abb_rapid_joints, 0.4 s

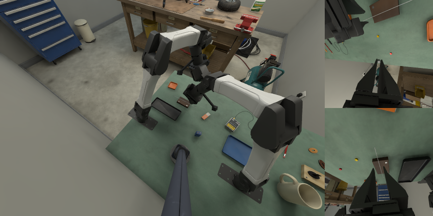R joints 57 31 81 47 80 -33, 310 87 55, 6 40 -92, -100 0 -7, 24. L joints 15 24 75 70 66 -10, 414 142 130, 7 -44 -89, 48 80 -36, 9. Camera -105 37 628, 41 28 -87, 56 -83 0
T_ROB_R: MoveAbsJ [56.6,30.6,81.2,46.5,80.5,-32.6], vmax, fine, tool0;
T_ROB_R: g_MoveTo 24.0;
T_ROB_L: MoveAbsJ [14.7,24.2,74.9,69.6,65.6,-10.4], vmax, fine, tool0;
T_ROB_L: g_MoveTo 9.0;

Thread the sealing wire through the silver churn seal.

T_ROB_R: MoveAbsJ [56.6,30.8,81.0,46.5,80.5,-32.6], vmax, fine, tool0;
T_ROB_L: MoveAbsJ [14.2,27.7,68.1,74.9,62.3,-14.9], vmax, fine, tool0;
T_ROB_L: g_MoveTo 4.3;
